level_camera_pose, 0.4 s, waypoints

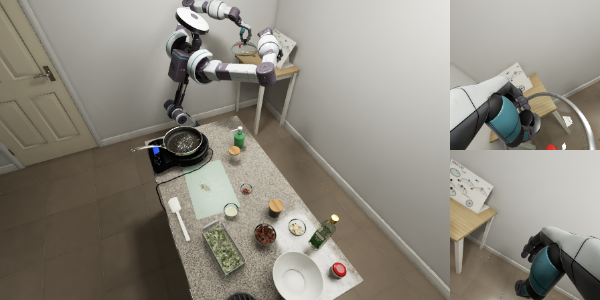R 402 891 1831, -1 100 1, 92 1 40, 52, tips 21 22 153, 33 95 155, 9 94 154. L 195 883 2212, 0 100 0, -88 0 -48, 32, tips 22 -30 153, 34 -83 155, 8 -81 154. Base. Camera 2128, 1 73 68, 100 -1 0
R600723708499600501592501540052t500500500i500500500m500500500 L549721803500600500412500452032t500500500i500500500m500500500 B500500500

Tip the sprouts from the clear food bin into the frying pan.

R600723708499600500592501540052 L549720803500600501412500452018t504468490i497517495m500513494 B417552406
